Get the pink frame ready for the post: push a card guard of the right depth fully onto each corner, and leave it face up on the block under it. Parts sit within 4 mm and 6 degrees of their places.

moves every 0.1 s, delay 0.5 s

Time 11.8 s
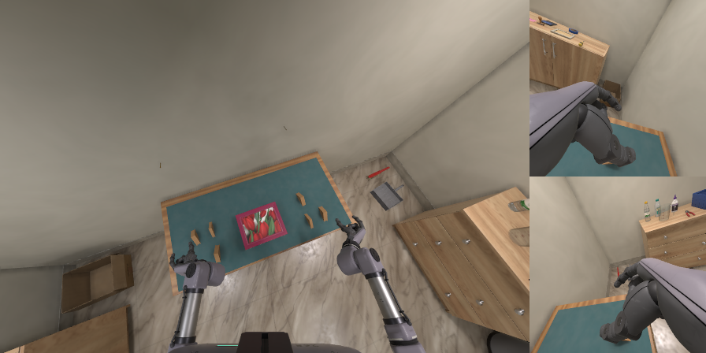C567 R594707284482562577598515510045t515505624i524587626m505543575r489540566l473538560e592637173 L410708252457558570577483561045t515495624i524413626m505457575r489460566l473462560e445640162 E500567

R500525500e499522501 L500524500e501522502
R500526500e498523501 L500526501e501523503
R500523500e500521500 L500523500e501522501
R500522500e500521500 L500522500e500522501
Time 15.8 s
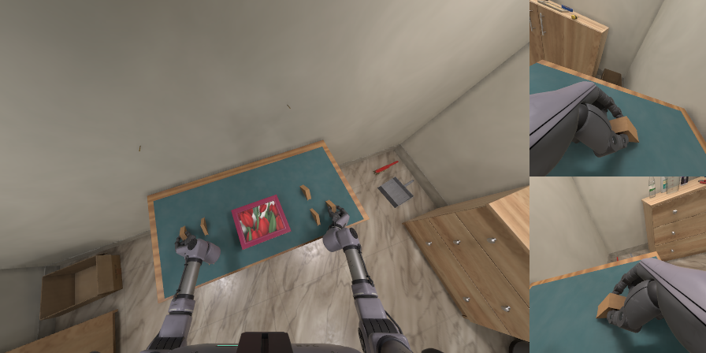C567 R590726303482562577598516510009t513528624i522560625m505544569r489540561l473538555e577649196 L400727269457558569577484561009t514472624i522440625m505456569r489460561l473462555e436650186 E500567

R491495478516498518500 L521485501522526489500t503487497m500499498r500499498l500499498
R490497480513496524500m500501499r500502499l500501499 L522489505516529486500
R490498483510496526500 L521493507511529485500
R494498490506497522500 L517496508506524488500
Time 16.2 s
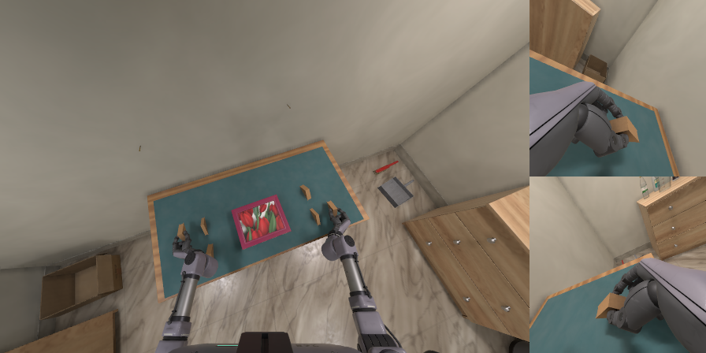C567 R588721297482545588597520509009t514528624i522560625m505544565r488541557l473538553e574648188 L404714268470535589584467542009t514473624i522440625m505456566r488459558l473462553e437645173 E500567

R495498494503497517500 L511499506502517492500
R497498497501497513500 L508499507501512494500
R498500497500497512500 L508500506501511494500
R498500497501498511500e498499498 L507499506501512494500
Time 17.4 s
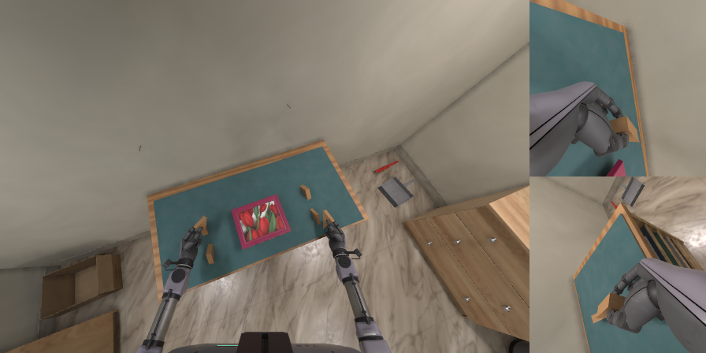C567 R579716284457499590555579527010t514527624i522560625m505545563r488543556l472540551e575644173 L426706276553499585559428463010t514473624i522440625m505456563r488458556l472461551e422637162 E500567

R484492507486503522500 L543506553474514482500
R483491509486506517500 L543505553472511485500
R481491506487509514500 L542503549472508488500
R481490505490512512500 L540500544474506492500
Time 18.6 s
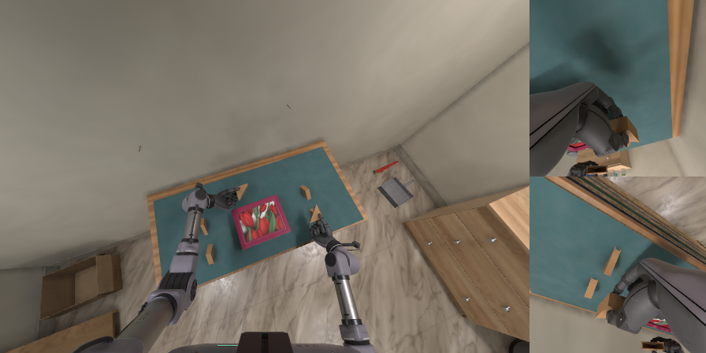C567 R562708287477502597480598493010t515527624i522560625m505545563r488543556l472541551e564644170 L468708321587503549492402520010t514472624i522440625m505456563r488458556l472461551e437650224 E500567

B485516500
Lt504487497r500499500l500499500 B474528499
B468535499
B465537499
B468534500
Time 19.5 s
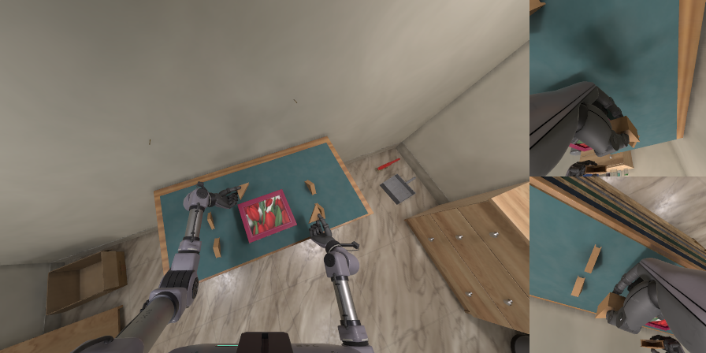C567 R562708287477502597479598493010t515527624i522560625m505545563r488543556l472541551e563644170 L469708321587503549492402521010t515473624i522440625m505456563r488457556l472460551e438650226 E500567

hold
hold
hold
hold
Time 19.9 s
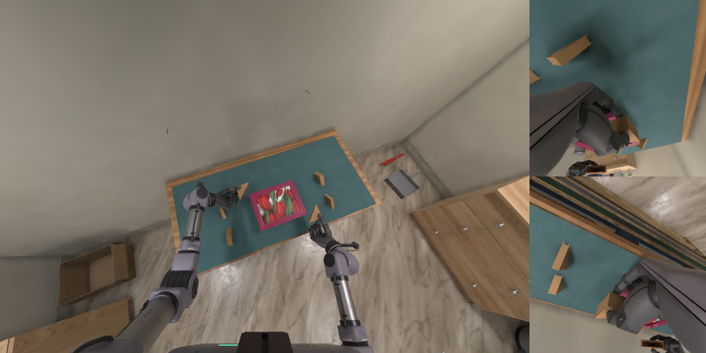C567 R561708286477503597479597493010t515527624i522560625m505545563r488543556l472541551e563644170 L468708320587503549492402521010t516473624i522440625m505456563r488457556l472460551e438650226 E500567

hold
R499507500 L500507499
R498514501 L501514499501500500500
R498519502499500500500 L502518500
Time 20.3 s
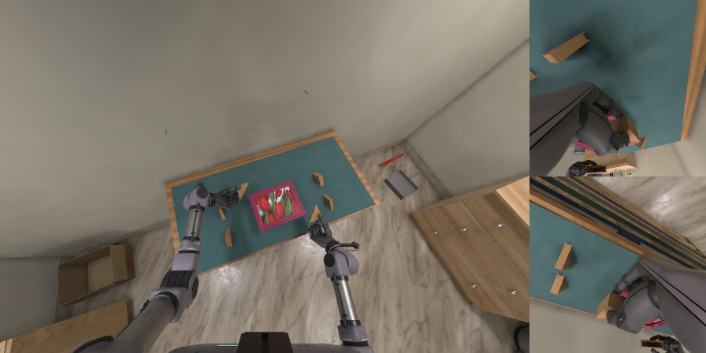C567 R562708287477502597479598493010t515527624i522560625m505545563r488543556l472541551e563644170 L469708321587503549492402520010t516473624i522440625m505456563r488457556l472460551e438650226 E500567

R498521501 L501519499501500501500
R499521501499500499500t502513497i499487495 L501520499501500501500
R499519500 L501519499t501487497
R499515501 L501514500
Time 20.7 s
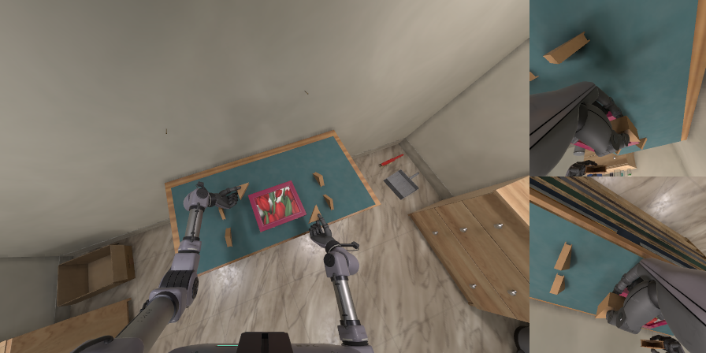C567 R562709287477502597479598493010t515527624i522560625m505545563r488543556l472541551e563644170 L469709321587503549492402521010t516473624i522440625m505456563r488457556l472460551e438650226 E500567

R499511500 L500510500
R499505500 L501505499
R498501501499499500500 L503502499
R496500502 L504500498
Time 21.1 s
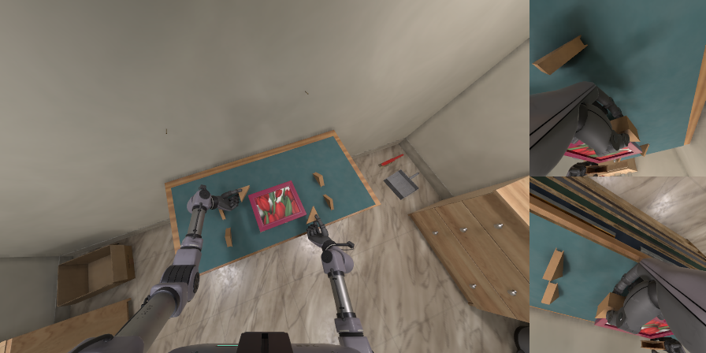C567 R561718287477503597480598492010t515527624i522560625m505545563r488543556l472541551e562646175 L469718320587503549493402519010t516473624i522440625m505456563r488457556l472460551e438649230 E500567

R495500503500500500500 L505500498
R495500502 L504500498
R496500502 L503500498
R498501501 L502501499
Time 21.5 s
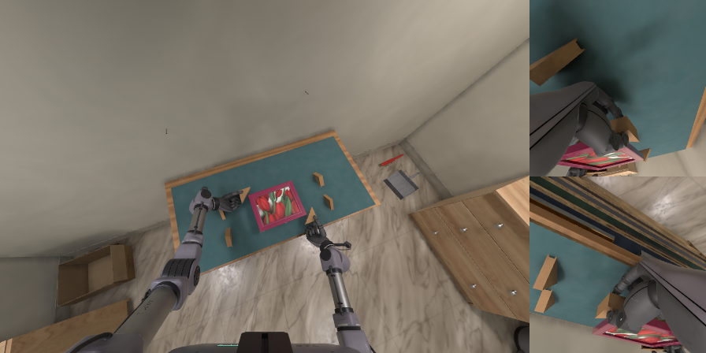C567 R560722288477504597480598492010t515527624i522560625m505545563r488543556l472541551e562647177 L469722320587503549493402518010t514472624i522440625m505456563r488457556l472460551e439648234 E500567

R499502500 L502502499
R499502500 L502502499
R498501501 L502501499
R497500501 L503500498
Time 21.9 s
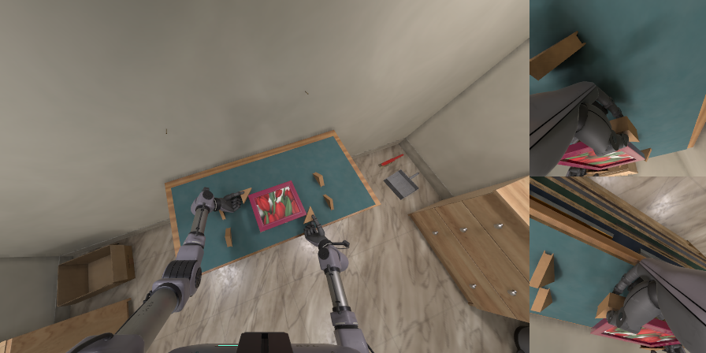C567 R558722289477504597480598491010t515527624i522560625m505545563r488543556l472541551e560648178 L471722319587503549493402519010t514472624i522440625m505456563r488457556l472460551e440648233 E500567

R497500501 L504500498
R498500501 L503500498
hold
hold
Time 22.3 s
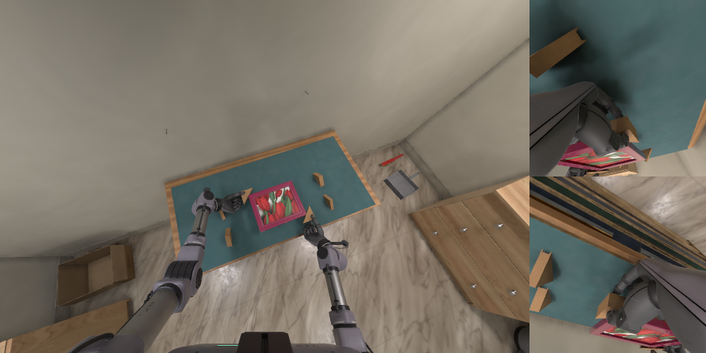C567 R558723289477504597480598491010t515527624i522560625m505545563r488543556l472541551e559648179 L472723319587503549493402518010t515473624i522440625m505456563r488457556l472460551e440648232 E500567

hold
R496499501 L504500499
R492499503 L508500497
R491500504 L510500496
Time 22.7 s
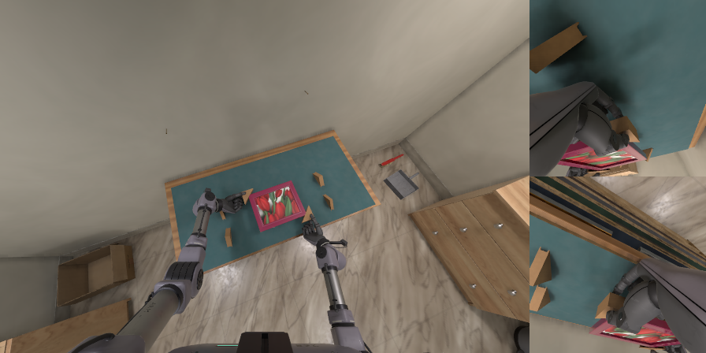C567 R557723289477504597480598491010t515527624i522560625m505545563r488543556l472541551e558648179 L473723318587503549493402519010t515473624i522440625m505456563r488457556l472460551e441648232 E500567

R492500505 L510500496
R492499505 L509501496
R492499504 L508501496
R492500503 L508500496
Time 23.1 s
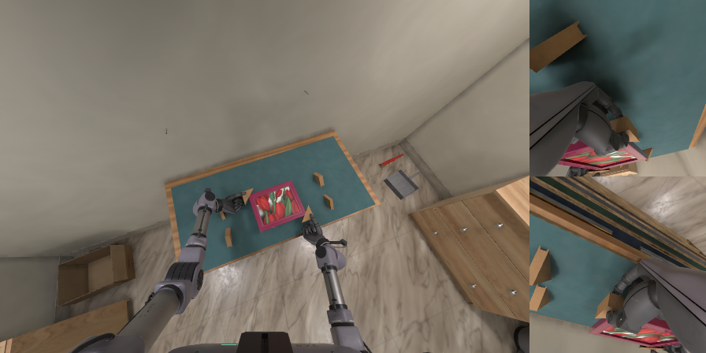C567 R556723290477504597480598491010t515527624i522560625m505545563r488543556l472541551e558648179 L474723318587503549493402519010t515473624i522440625m505456563r488457556l472460551e441649231 E500567

R493500503 L508500496
R494499503 L506501497
R495499503 L505501498501500500500
R497500501 L503500499
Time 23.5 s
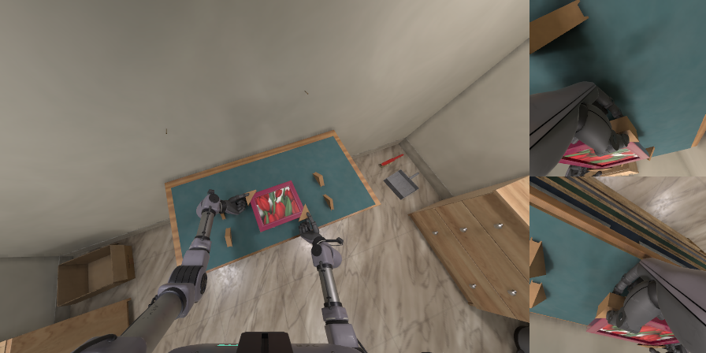C567 R552723292477504597480598491010t515527624i522560625m505545563r488543556l472541551e554649181 L478723316587503549493402519010t515473624i522440625m505456563r488457556l472460551e444649229 E500567

R499500500 L502500499
R499500500
hold
Rt501510498i499490497 Lt501490498i499509497
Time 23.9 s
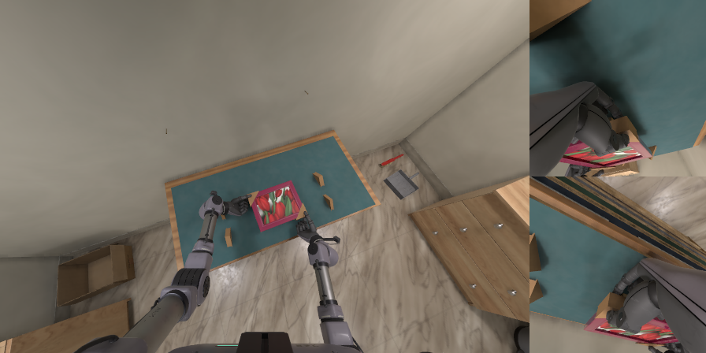C567 R549722293477504597480598491010t515527624i522560625m505545563r488543556l472541551e551649182 L481723315587503549493402519010t515473624i522440625m505456563r488457556l472460551e446650227 E500567

Rt500503499i500497499 L502500499t501496499i500503499
R498500501t500499500i500501500 L503500499t500501500i500499500
hold
R498500501t500499500 L503500500i500499500
R498500501t500499500i500500499 L502500500t500501500i500499500
Rt500497500i500502500 Lt500503500i500497500
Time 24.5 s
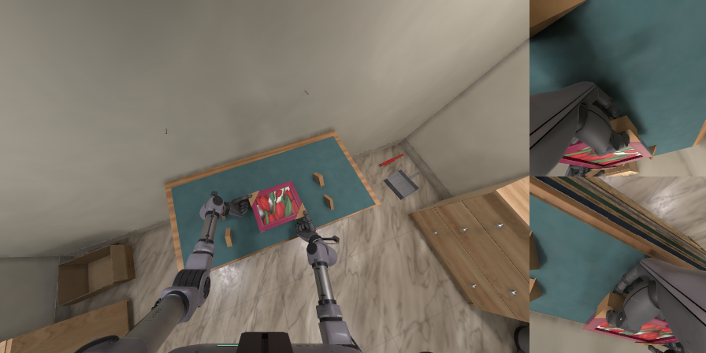C567 R549722293477504597480598491011t516527624i522560625m505545563r488543556l472541551e551649182 L482723315587502549493402518010t516473624i522440625m505456563r488457556l472460551e446650226 E500567

Rt500493500i501509500m500499503r500499503l500499502 L500500499t500506500i501492500m500501503r500501503l500501502
R501500497t500490500i502515500m500499507r500498506l501498505 L498500499t499509500i501488500m500500506r500503506l501502505
R504500489t500489500i502514500m500498507r500497507l501498506 L490500496t499510500i501487500m500500506r500503507l501503506
R507500481t500489500i501512500m500500506r500498506l500498505 L481499492t499510500i501488500m500500506r500502506l500502505
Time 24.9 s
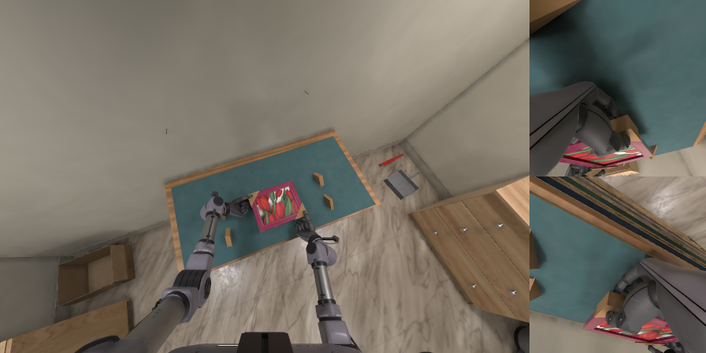C567 R548722293477504597480598491013t515526624i522562626m505545563r488543556l472541551e550649182 L482723314587502549493402518013t516475624i522439625m505456563r488457556l472460551e447650226 E500567

R508499475501499500500t500489500i501510500m500500505r500499504l500499503 L475496487501500501500t500510500i501489500m500501505r500500504l500500504
R508498475503497499500t500490500i501509500r500500503l500500502 L473490484505501502500t500510500i501489500m500500504r500500503
R509495482508494497500t500495500 L471480478513502504500t501506500
R510494490512492494500l500500501 L467472470521502507500t500502500m500500501
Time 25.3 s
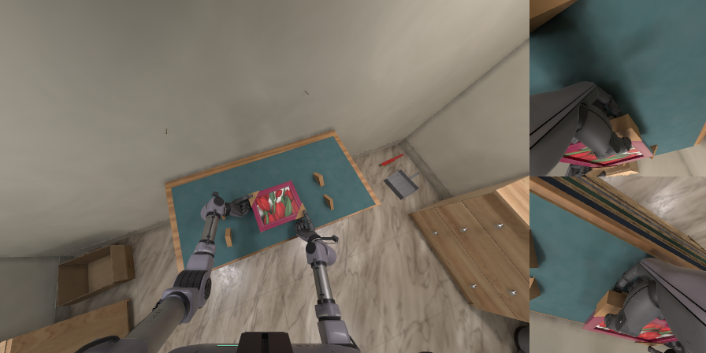C567 R548722293477504597480598491023t515519624i523571625m505543566r488542559l472539553e550649182 L483723314587502549493402518022t515481624i522431625m505456566r488458559l473461553e447650226 E500567

R512494496514494490500t500501500 L464472463527502510500i500499500
R513494500515497485500 L464477460531502512500t500499500
R513494503514500479500 L466482462532500515500
R514495504513502473500 L468485463531497517500
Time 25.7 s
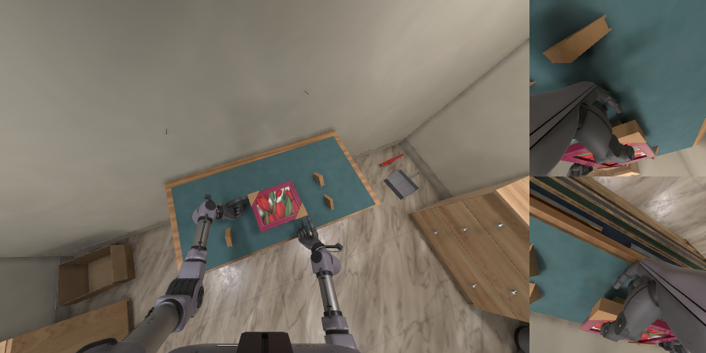C567 R551722284475503597481598492043t515506624i524585625m505543573r489540565l473538558e554646174 L473721309587503548495401515042t515493625i524416625m505457573r489460565l473462559e441651219 E500567

R512495504510507470500 L473489465529493520500
R511494504507511469500 L477492468526490521500
R507495504503511475500e481501500 L483496475519488518500
R505496503500509480500e491501501 L489499483512488514500
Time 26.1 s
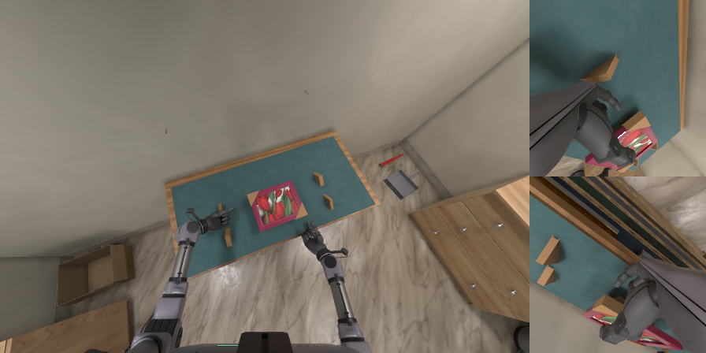C567 R555719282467488594495599511046t515505624i524588625m505543574r489540566l473538559e564645172 L458710295589498545509403479046t515496625i524412625m505457574r489460566l473462559e429650193 E500567

R507496504499508483500 L496500488509488511500
R506496503498508484500 L496500489508488511500
R505496503497507484500 L495500489505486510500
R506496504495506484500 L497501490502485509500e531498485
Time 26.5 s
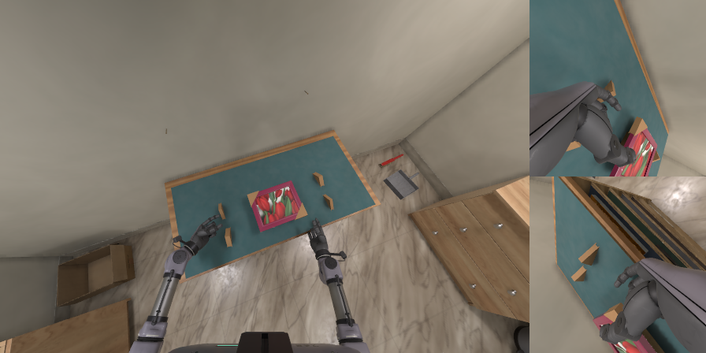C567 R561716283470488595538590523046t515505624i524588625m505543574r489540566l473538559e560645172 L447705280585503553537426444046t515495625i524412625m505457574r489460566l473462559e421641171 E500567

R508495504494505484500 L500501492502484509500e544500487
R508495504494505486500 L501500494502484508500e544500492
R506496504494504489500 L500500495501487507500e523498495
R504497503494503491500 L500500496499489506500e506498496
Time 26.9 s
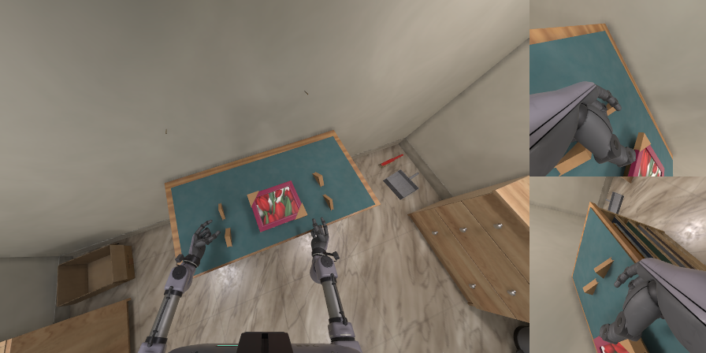C567 R564715285480496598563576516046t515505624i524588625m505543574r489540566l473538559e556646172 L443705275573509568560444443046t515495625i524412625m505457574r489460566l473462559e424638162 E500567

R504498502494502492500 L499500497498491506500e505499497
R505497502494502493500 L501501496497491506500
R506496503494502493500 L502501496497491506500
R506497503494502492500 L501501496496491506500
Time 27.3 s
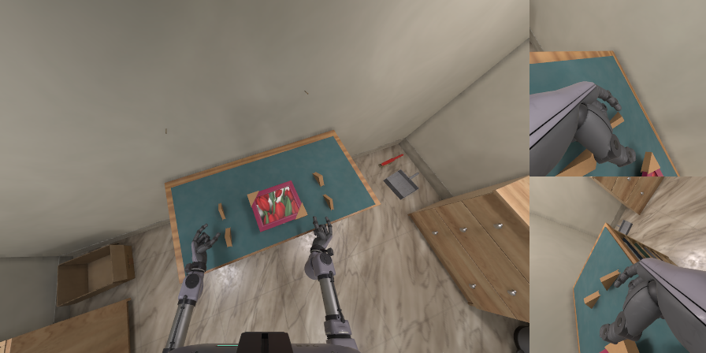C567 R568714286488508599579561505046t515505624i524588625m505543574r489540566l473538559e554646174 L441705271554515582578455457046t515495625i524412625m505457574r489460566l473462559e439637157 E500567

R510495505488501489500 L499501493491487509500
R515491507482499486500 L498502490485483512500
R520489508480495485500 L497502487481488512500
R520490506480492487500 L494501486480496510500
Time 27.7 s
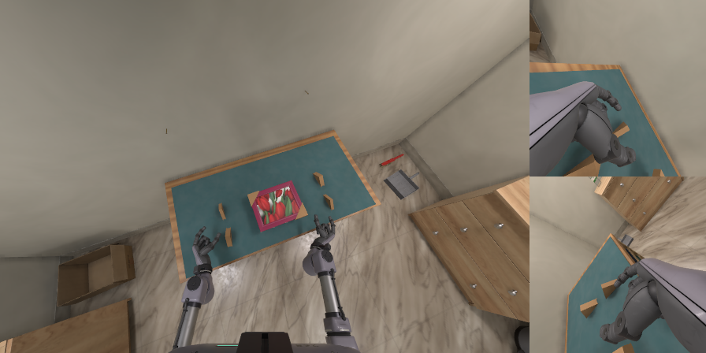C567 R570713287493519598586550496046t515505624i524588625m505543574r489540566l473538559e554647175 L440706270540522589588462471046t515495625i524412625m505457574r489460566l473462559e443636156 E500567

R515492503484491490500 L489498485484502508500
R513494502490493493500 L489497486489505506500
R508497500495496496500 L492498491494504504500
hold
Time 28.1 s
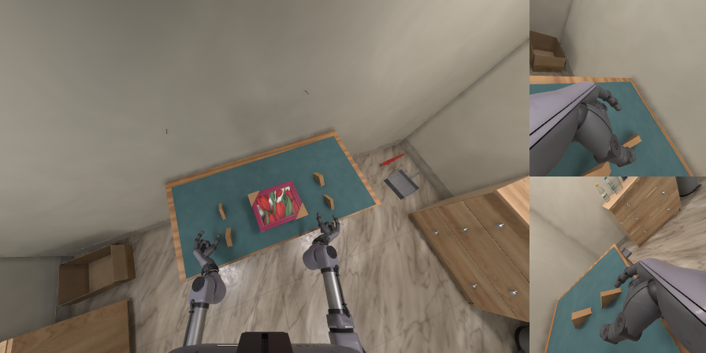C567 R574711289499536593593535488046t515505624i524588625m505543574r489540566l473538559e557647176 L439707267518538591596472493046t515495625i524412625m505457574r489460566l473462559e452635155 E500567

hold
L500500500
R500500500 B500499501
B501493508
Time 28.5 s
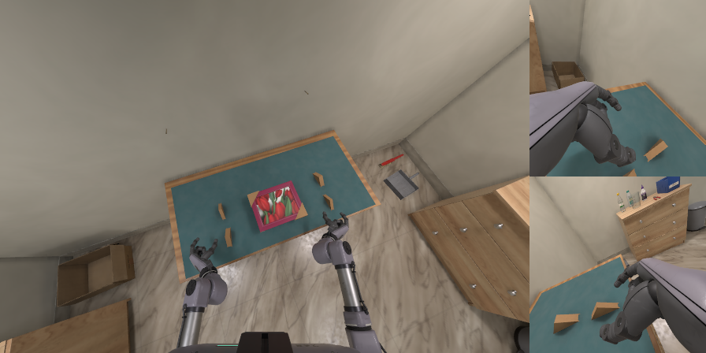C567 R582708290496557582598517492046t515505624i524588625m505543574r489540566l473538559e568647177 L435707260511560579599483499046t515495625i524412625m505457574r489460566l473462559e448633152 E500567

B503480523
B506466540
B509453554
B511446562
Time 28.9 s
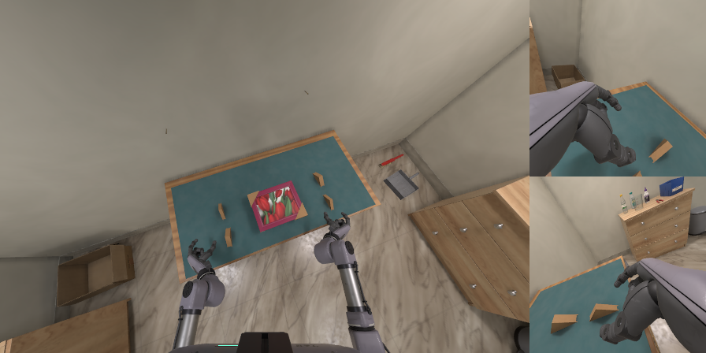C567 R582708290496558581599516494046t515505624i524588625m505543574r489540566l473538559e569646177 L434707259511562578599484498046t515495625i524412625m505457574r489460566l473462559e446633151 E500567

B512443566
B512445565
B510450560
B508460547
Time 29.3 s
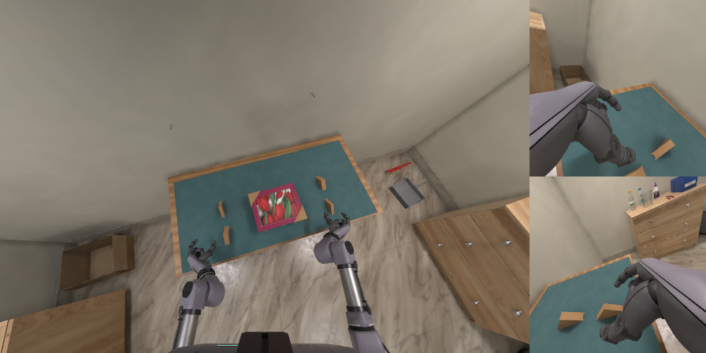C567 R582708290496558581599516493046t515505624i524588625m505543574r489540566l473538559e566646176 L434707259512562578599484498046t515495625i524412625m505457574r489460566l473462559e443633152 E500567

B505474531
B502490513
hold
hold
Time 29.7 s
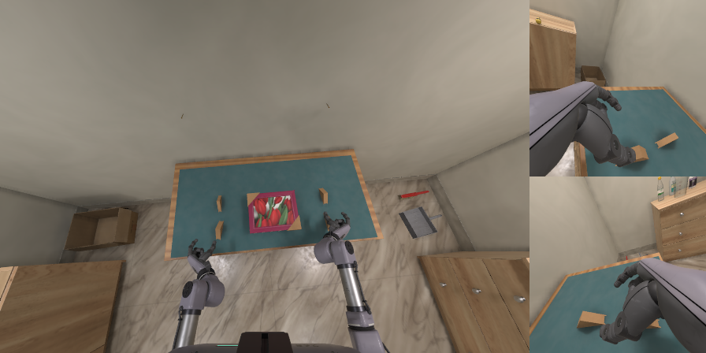C567 R582708290496558581599516493046t515505624i524588625m505543574r489540566l473538559e566647176 L434707259512562578599484498046t515495625i524412625m505457574r489460566l473462559e442633152 E500567

hold
hold
hold
hold
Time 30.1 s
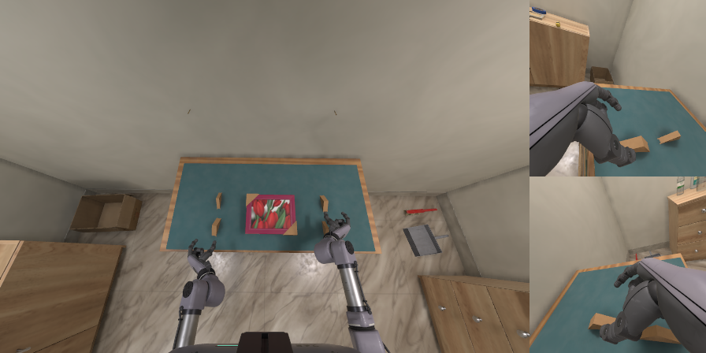C567 R583708290496558581599516494046t515505624i524588625m505543574r489540566l473538559e569647178 L435707259511562578599484498046t515495625i524412625m505457574r489460566l473462559e446633151 E500567

R500508507t500504500i500496500 L502508508t500498500i500504500
R501517516t499507500i499492500 L504518516t500495500i499507500
R501524525t500510500i499490500 L505525525t500492500i499510500
R500528528t500511500i499489500 L505530527t500490500i499511500
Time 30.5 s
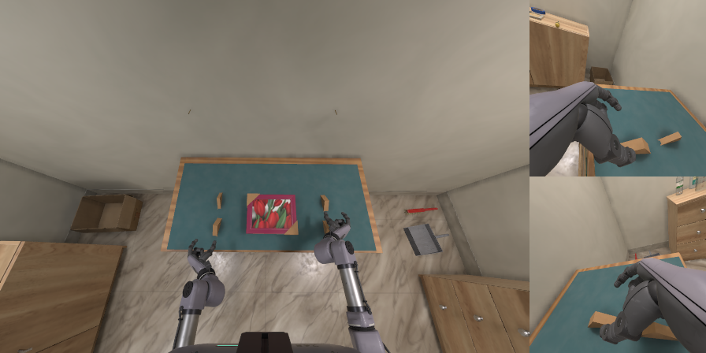C567 R582708290496558581599516494046t515505624i524588625m505543574r489540566l473538559e569646177 L434707259511562578599484498046t515495625i524412625m505457574r489460566l473462559e446633151 E500567

R500529528t500510500i499489500 L505530527t500491500i499511500
R499527526t500508500i499489500 L504528526t500492500i499511500
R499521520t500507500i499489500 L504522520t500493500i499511500
R499516515t500508500i500496500 L503517514t500491500i500505500
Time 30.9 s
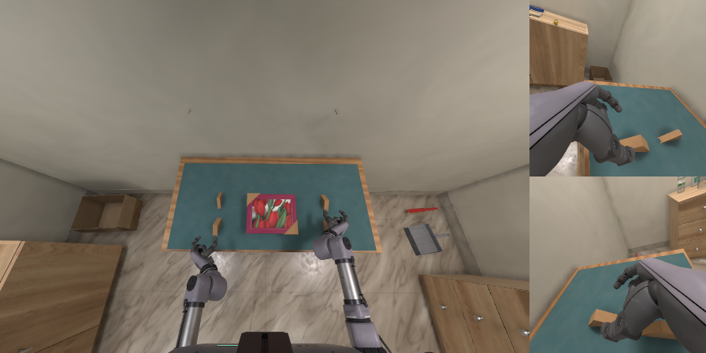C567 R582713295496558582599516494038t515510624i524582625m505543574r489540566l473538559e568648181 L435712264511562578599485498040t515492625i524417625m505457574r489460566l473462559e447636155 E500567

R500510509t500509500i500495500 L501511508t500490500i500505500
R500506505t500501500i500497499 L500506505t500498500i500502500
Rt500504499i499491498m500500498r500500498l500500499 L500502502t500497499i499508499m500500499r500500499l500500499
R500501500t501509497i499487496m500500497r500500497l500500497 Lt501492497i499512496m500500497r500500497l500500498
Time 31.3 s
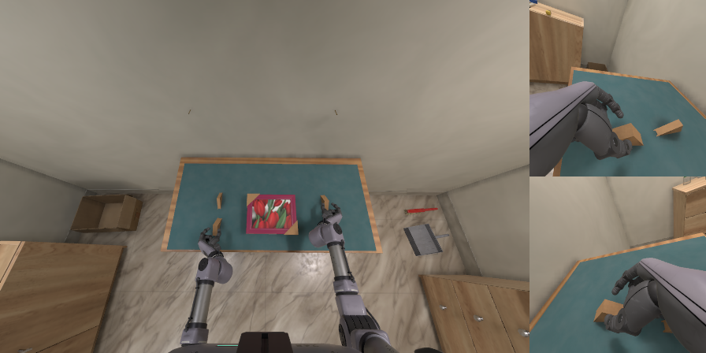C567 R582725306496558582599516494020t515521624i522568626m505543574r489540566l473538559e565652197 L437725275511561578599485498023t515481625i522431626m505457574r489460566l473462559e450644169 E500567

Rt501512497i499487496m500500497 Lt501486496i499516495
Rt502513496i499487496m500500497r500500497 Li499513495m500500497r500500497l500500498
R500499499m500500497r500500497l500500498 L500498499m500500497r500500497l500500498
R500491499m500500497l500500498 L500491499m500500497l500500498
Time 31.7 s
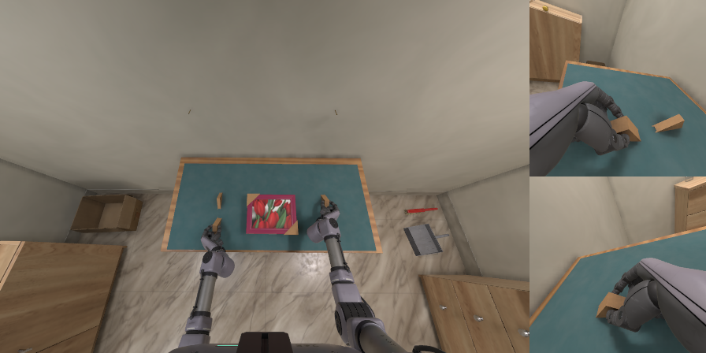C567 R582729310496558582599516494011t515527624i522563625m505543574r489540566l473538559e563652205 L438729278511562578599484498012t515474625i522437626m505457574r489460566l473462559e450647176 E500567

R499481499501500500500m500500497r500500497l500500498 L500483500501500499500t503486497i499512496m500500497r500500497l500500498
R495472499508500502500t502512497m500500497l500501498 L500483500508499496500m500500497l500500498
R489469497516500504500 L500487499515498491500m500500497r500499497l500499498
R485475495522498507500m500500497r500501498l500501498 L501491499519499486500
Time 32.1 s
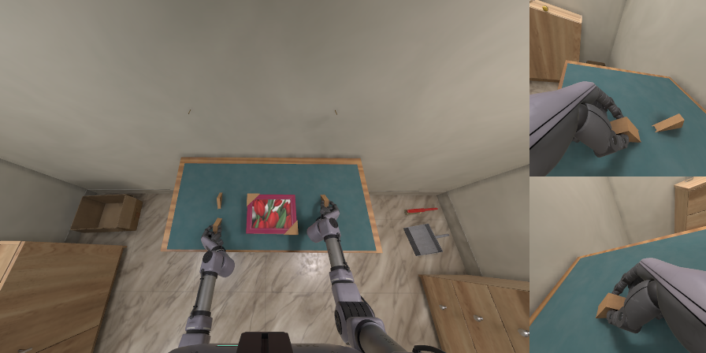C567 R582729310496558581599516494009t515528624i522561625m505543570r489540562l473538556e563652205 L438729279511562578599484498010t514473624i522441625m505457570r489460562l473462557e451647176 E500567

R483482495525495511500 L501493500520501482500t503488497i499513495m500500497r500499498l500499498
R483488496524490517500 L501495502519503477500
R484491496520487519500t503512497m500501499r500501499l500501499 L501497502516505475500
R489495496513488516500 L500498501510505480500m500499499r500499499l500499499
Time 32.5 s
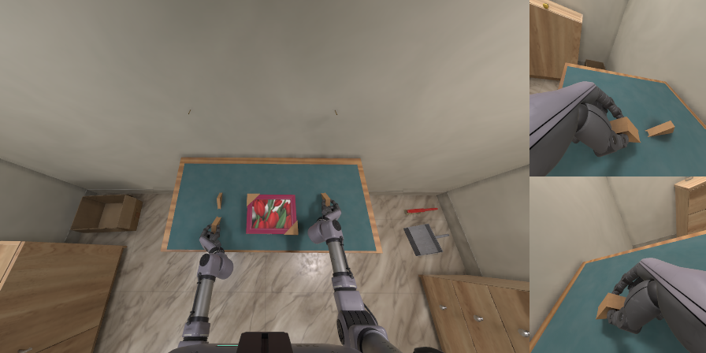C567 R581719310495551586598518495009t514528623i522561625m505543566r489540559l473538554e564652200 L438722279513555583598480497009t514472624i522440625m505456566r489460559l473462554e450645172 E500567

R493498498506491512500 L500499501505504486500
R496499499502494509500m500501500r500501499l500501499 L500499501502503490500
R497499499502494508500 L501499501502502490500
R496499499503493508500 L500499501502502490500
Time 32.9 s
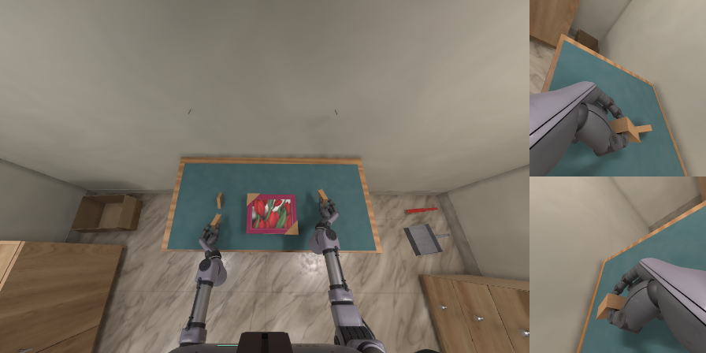C567 R573711308479518596592536513009t514528623i522561625m505543564r488541557l473539552e560651191 L439718280527524593588455486009t514473624i522440625m505456563r488459557l472461552e448644170 E500567

R496499499503494508500 L499500501503503491500e505500503
R495499500501494508500e494500500 L499500501502503491500e510501502
R496500499499492509500e505499499 L501500501500504488500e494500501
R495500499498491510500e521497499 L501499501499505487500e474499500
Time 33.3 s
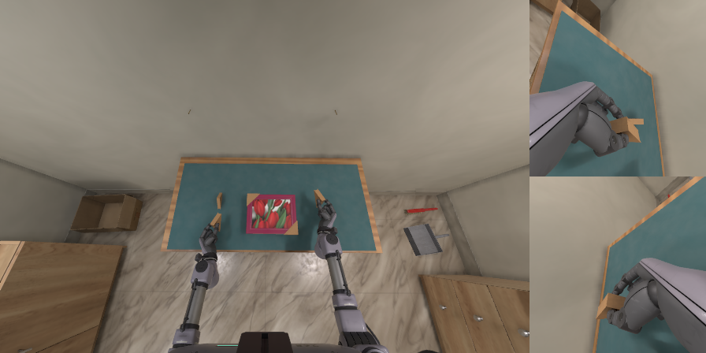C567 R569709307465504594582549528010t514528623i522561625m505545563r488542556l472540551e562650188 L440717280536510593576439477010t514473624i522440625m505455562r488458556l472460551e443644169 E500567

R494498500498490511500e527497500 L500498502499505487500e470500501
R494497500499489511500e521497502 L501498501499505487500
R494498499498489511500e514498502 L501498502499505485500
R493499499495489512500 L501498502497505484500
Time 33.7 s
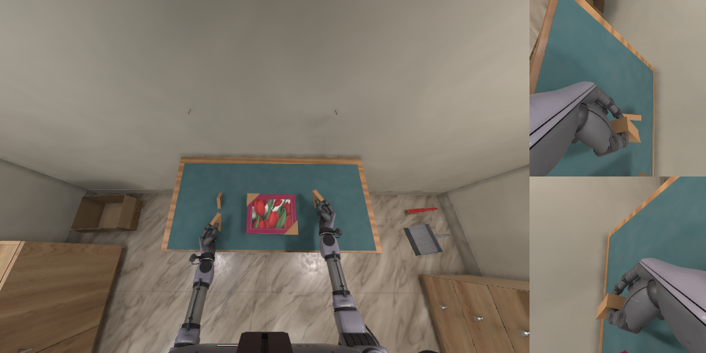C567 R567709307456497590573558538010t514528623i522561625m505545563r488543556l472540551e562650188 L440717280541502591565429473010t514473624i522440625m505455562r488458556l472460551e444644169 E500567

R491499499492489514500 L500497502495504483500
R491498499491489515500 L502497503494504482500
R489497499488487517500 L502496503491504480500
R485497498482485520500 L503494504487504477500
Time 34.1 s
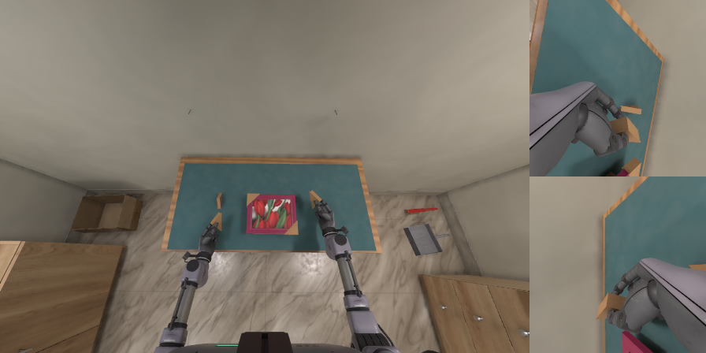C567 R564708306444491582556569546010t514528623i522561625m505545563r488543556l472540551e570649188 L441716281547494588548418469010t514473624i522440625m505455562r488458556l472460551e435644170 E500567

R481497497476486520500 L504493504484502478500
R478496496472489518500 L504491505483500481500t504488497r500499500
R477495496471492515500 L504490504483497485500
R477493495472495512500 L504490504485494489500
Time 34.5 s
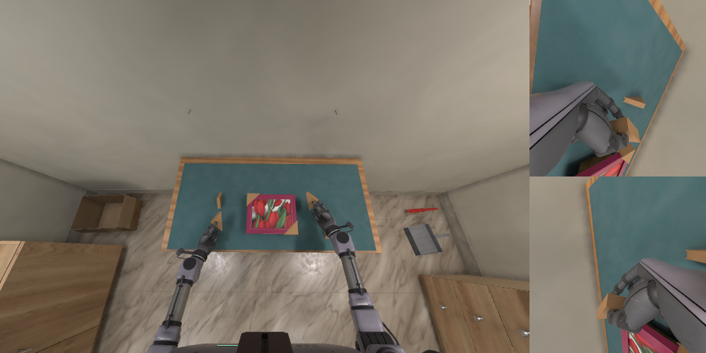C567 R560707305433487574532584544010t514528623i522561625m505545563r488543556l472540551e573649189 L441715282550488586522406474010t514473624i522440625m505455562r488458556l472460551e431644171 E500567

R479491496477498508500 L505491503489493492500
R482492496484500505500 L504492502493494495500
R487494498492501503500 L502494501496496497500
R494497499497500502500 L501497501
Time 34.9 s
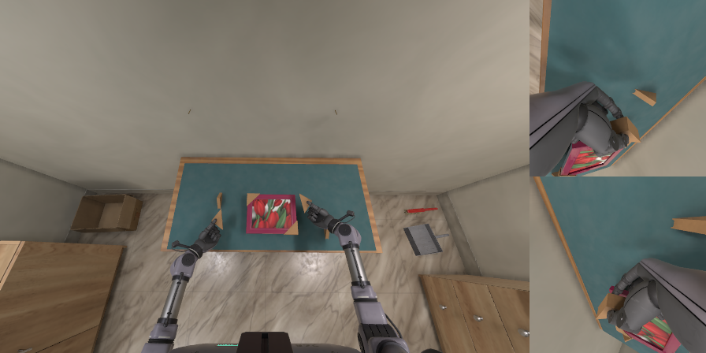C567 R551706303424492565500599513010t514528623i522561625m505545563r488543556l472540551e576649193 L443711283549493587493400497010t515473624i522440625m505455562r488457556l472460551e428644172 E500567

hold
hold
L500500500500499500500
B500496504
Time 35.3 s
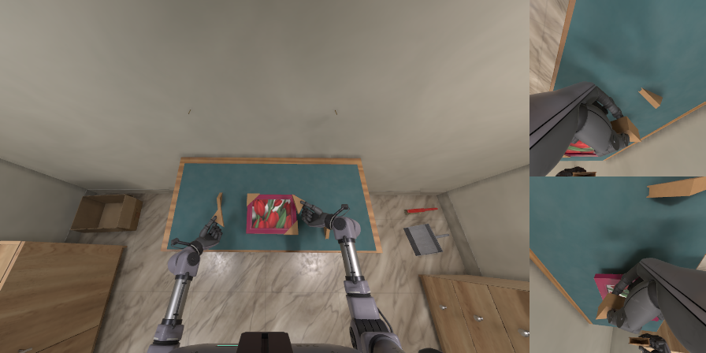C567 R543703301423503564489598483010t514528623i522561625m505545563r488543556l472540551e571650196 L444708285541502591482402511010t516473624i522440625m505455562r488457556l472460551e432644171 E500567

B500487515
B500474529
B501461542
B502450553
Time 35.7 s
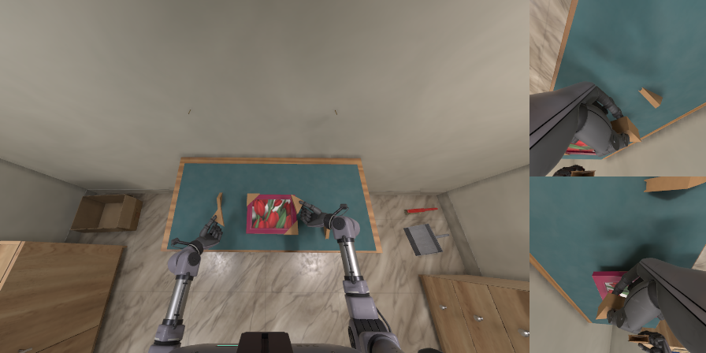C567 R542703301423503564488598482010t514528623i522561625m505545563r488543556l472540551e571651196 L444708285540503592481402511010t516473624i522440625m505455562r488457556l472460551e433644171 E500567

B503443560
B504437567
Lt501487497 B504435570
B503437568
